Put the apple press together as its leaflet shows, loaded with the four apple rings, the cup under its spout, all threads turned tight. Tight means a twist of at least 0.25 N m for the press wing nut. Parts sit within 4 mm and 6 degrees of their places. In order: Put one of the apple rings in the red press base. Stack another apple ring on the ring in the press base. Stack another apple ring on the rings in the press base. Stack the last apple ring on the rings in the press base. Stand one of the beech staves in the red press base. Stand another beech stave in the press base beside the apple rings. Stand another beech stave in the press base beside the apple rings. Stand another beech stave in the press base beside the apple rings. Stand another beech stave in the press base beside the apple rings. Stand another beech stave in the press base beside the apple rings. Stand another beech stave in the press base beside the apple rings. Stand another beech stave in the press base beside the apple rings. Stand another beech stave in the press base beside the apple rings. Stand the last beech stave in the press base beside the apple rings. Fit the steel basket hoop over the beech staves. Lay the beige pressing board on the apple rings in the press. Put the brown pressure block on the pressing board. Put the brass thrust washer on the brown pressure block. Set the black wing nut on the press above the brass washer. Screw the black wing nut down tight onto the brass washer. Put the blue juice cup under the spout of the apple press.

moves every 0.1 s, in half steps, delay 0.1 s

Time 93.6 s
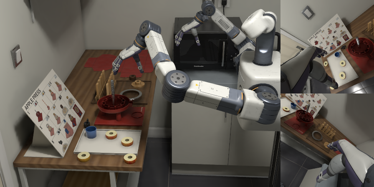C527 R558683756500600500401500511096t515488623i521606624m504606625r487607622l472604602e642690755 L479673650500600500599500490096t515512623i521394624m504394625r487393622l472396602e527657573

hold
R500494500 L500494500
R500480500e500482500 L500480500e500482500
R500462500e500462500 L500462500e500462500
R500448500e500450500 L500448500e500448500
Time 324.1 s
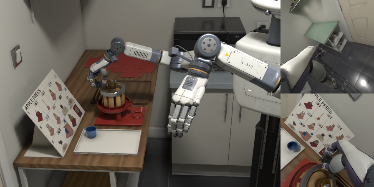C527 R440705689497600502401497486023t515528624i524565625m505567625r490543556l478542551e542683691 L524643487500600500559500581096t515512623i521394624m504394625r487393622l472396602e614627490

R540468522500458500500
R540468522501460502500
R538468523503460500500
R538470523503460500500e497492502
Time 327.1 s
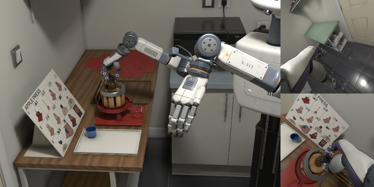C527 R454703697500600500401500515023t514528624i524564625m505566625r490543556l478542551e552691690 L525643487500600500559500581096t515512623i521394624m504394625r487393622l472396602e614627490

R497504500501606502500
R498502501501602502500
R500502500500584500500
R500504500502564499500t503527491i497487496m501486495
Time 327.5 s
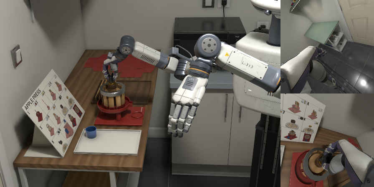C527 R454703697499600500434499575023t514528624i524564625m505566625r490543556l478542551e544692687 L525643487500600500559500581096t515512623i521394624m504394625r487393622l472396602e614627490

R500502500502536499500t501509498i499495499m501495499
Rt500499500i500501500m500501500
Rt500497500i500503500m499503500
R500504500499500498500t501495500i500504500m499504500
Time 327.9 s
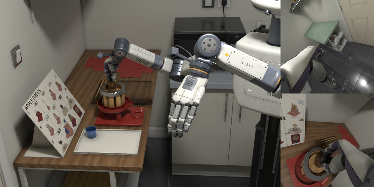C527 R454703697499600501451499587026t514526624i524566625m506568625r490543556l478542551e541692685 L525643487500600500559500581096t515512623i521394624m504394625r487393622l472396602e614627490

Rt501484500i500516500m500516500r500498504l501498502
Rt501486500i500516500m501514500r500499503l501497503
Rt500491500i500510500m501508500r500498507l500498505
Rt500498500r500500504
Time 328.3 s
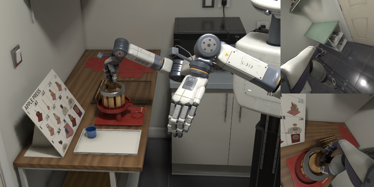C527 R454703697500600500452500587055t515512624i524581625m506582625r490542559l479539553e541692685 L524643487500600500559500581096t515512623i521394624m504394625r487393622l472396602e614627490

Rl500500502
Rr500500502l501500502
Rr500500502
Rr500500502
R498496501r500500502l500500502
R498492504
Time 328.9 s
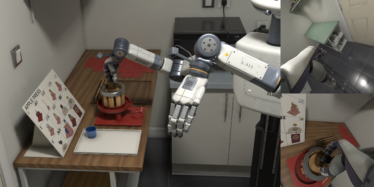C527 R454703697500600500451499587055t515512624i524581625m506581625r490541564l479539558e541692685 L524643487500600500559500581096t515512623i521394624m504394625r487393622l472396602e614627490

R498490507r500499501
R498488507r500499501
R498486507
R496486508
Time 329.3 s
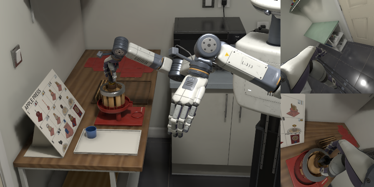C527 R454701698499600500451500587055t515512624i524581625m506581625r490540566l478539559e540691686 L524643487500600500559500581096t515512623i521394624m504394625r487393622l472396602e614627490

R497490510
R496494508
R488496501500496500500e496490505
R479498496500490500500
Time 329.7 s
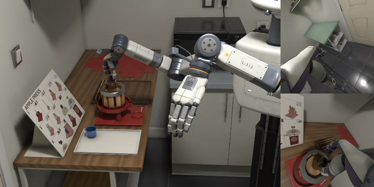C527 R453699700500600500451500587055t515512624i524581625m506581625r490540566l478539559e539689686 L524643487500600500559500581096t515512623i521394624m504394625r487393622l472396602e614627490

R466500498500482500500
R456502506500478500500
R458502517500474500500
R466502528500474500500t502503500
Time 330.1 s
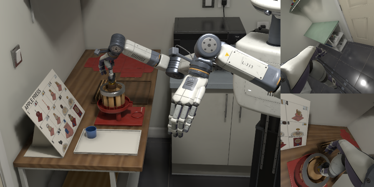C527 R446699700500600500441500581058t513509624i524581625m506581625r490540566l478539559e536686686 L525643487500600500559500581096t515512623i521394624m504394625r487393622l472396602e614627490

R482502536501474502500t502505500
R498502540501474502500t501506500
R517502535501474502500t499507500
R532502526500474500500t496506500
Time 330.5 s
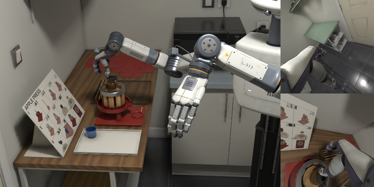C527 R443699706500600500428500569056t519511625i524581625m506581625r490540566l478539559e538686687 L524643487500600500559500581096t515512623i521394624m504394625r487393622l472396602e614627490

R539502508500474500500
R541504491500474500500t494501499e544516511
R536504475500474500500t495498499
R528504461500474500500t496494500
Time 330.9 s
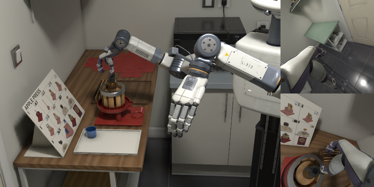C527 R449699707499600500417499556047t516520624i524581625m506581625r490540566l478539559e545689689 L524643487500600500559500581096t515512623i521394624m504394625r487393622l472396602e614627490

R511502451500474500500t497492500
R495502448499474498500t500491501
R476502453499474498500t502492501
R463502462500474500500t504494501
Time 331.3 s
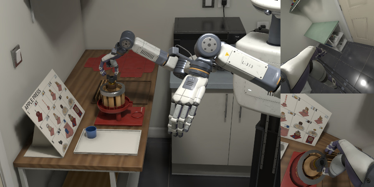C527 R451700698500600500408500540054t509513624i524581625m506581625r490540566l478539559e546690689 L525643487500600500559500581096t515512623i521394624m504394625r487393622l472396602e614627490

R456502479500474500500t506497500
R455502494500474500500t507501500
R459502512498476501500t506505500
R468502524498476501500t504508501
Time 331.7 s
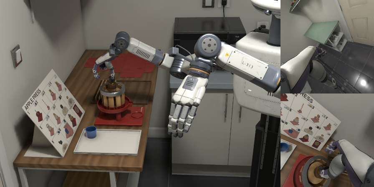C527 R443700695500600500403500523063t515504624i524581625m506581625r490540566l478539559e540687688 L525643487500600500559500581096t515512623i521394624m504394625r487393622l472396602e614627490

R486502534501476502500t501510500
R502502539501474502500t497509500
R520502535500474500500t495507500
R534502527500474500500t494504500
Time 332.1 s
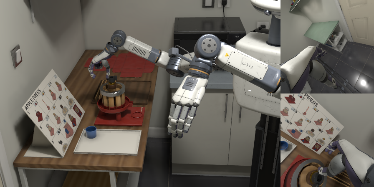C527 R441700700500600500400500506053t521514624i524581625m506581625r490540566l478539559e539685689 L524643487500600500559500581096t515512623i521394624m504394625r487393622l472396602e614627490

R545504509500474500500t493501500
R548504493500474500500t494497500
R543504474500474500500t496494500
R533504462502474499500t499492500
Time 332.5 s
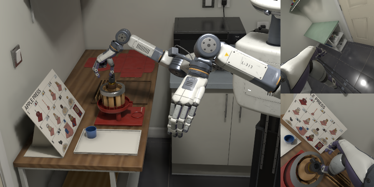C527 R448700701499600500401499489046t513520624i524581625m506581625r490540566l478539559e544688690 L524643487500600500559500581096t515512623i521394624m504394625r487393622l472396602e614627490

R518502451500474500500t502491501
R500502447499474498500t504492501e497498500
R481502452499474498500t506495501
R468502462500474500500t507499500
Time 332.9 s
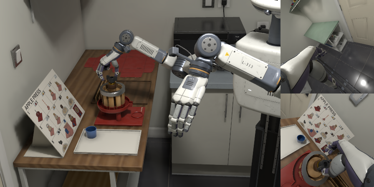C527 R451701692500600500404500472058t510509624i524581625m506581625r490540566l478539559e544688690 L525643487500600500559500581096t515512623i521394624m504394625r487393622l472396602e614627490

R463502478498474501500t507503500
R460502493498476501500t505506500
R463502511500474500500t502508500
R472502526500474500500t498509500
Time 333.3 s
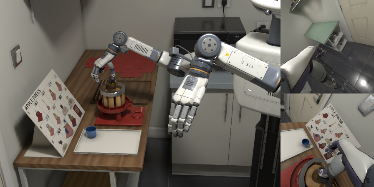C527 R444701688500600500411500455060t520506624i524581625m506581625r490540566l478539559e536683688 L525643487500600500559500581096t515512623i521394624m504394625r487393622l472396602e614627490

R490502536500474500500t495507500
R505502539500474500500t493505500
R524502534500474500500t493502500
R536502528500474500500t493499500
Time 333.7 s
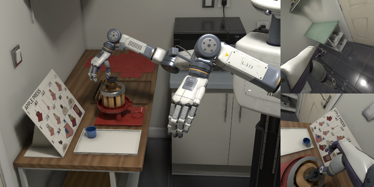C527 R442701694500600500420500440049t518517624i524581625m506581625r490540566l478539559e532679688 L524643487500600500559500581096t515512623i521394624m504394625r487393622l472396602e614627490

R548504513500474500500t495496500
R550504497500474500500t497494500
R547504479500476500500t500492500
R539502465500474500500t503492501
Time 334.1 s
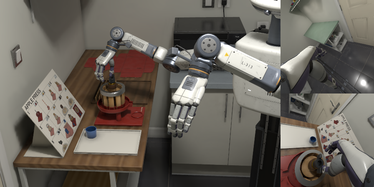C527 R451701696500600500432500427050t509517624i524581625m506581625r490540566l478539559e537681690 L524643487500600500559500581096t515512623i521394624m504394625r487393622l472396602e614627490

R523502454500474497500t506495501
R507500450499474498500t507498501
R487500454500476500500t508501501
R475500464500476500500t506505500
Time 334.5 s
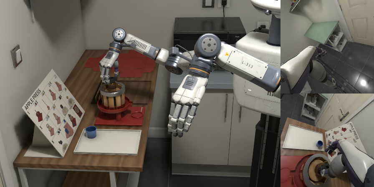C527 R455701688500600500445500416061t513506624i524581625m506581625r490540566l478539559e536682689 L525643487500600500559500581096t515512623i521394624m504394625r487393622l472396602e614627490

R464500480500474500500t504507500
R462502497500474500500t500509500
R465502514500474500500t496508500
R474504528500474500500t493506500
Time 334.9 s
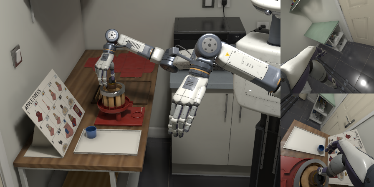C527 R449701684500600501460501408055t522511625i524581625m506581625r490540566l478539559e527675686 L525643487500600500559500581096t515512623i521394624m504394625r487393622l472396602e614627490

R489504539500474500500t492504500
R503504543500474500500t492500500
R508502530t494497500
R505500514500494500500t496494500
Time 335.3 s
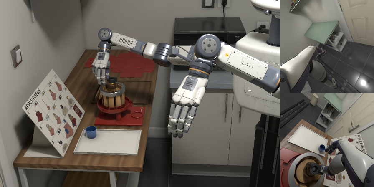C527 R447702691500600500477500403048t514519624i524581625m506581625r490540566l478539559e521667684 L524643487500600500559500581096t515512623i521394624m504394625r487393622l472396602e614627490

Rt498493500
Rt500493500
Rt501493500
R502502503500498500500t502494500
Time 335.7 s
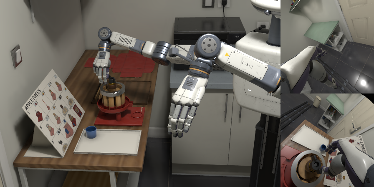C527 R447702692500600500478500403052t512515624i524581625m506581625r490540566l478539559e521667684 L524643487500600500559500581096t515512623i521394624m504394625r487393622l472396602e614627490

R516502511500490500500t502494500
R533502517500482500500t502495500
R548502513500476500500t503495500
R551500504500474500500
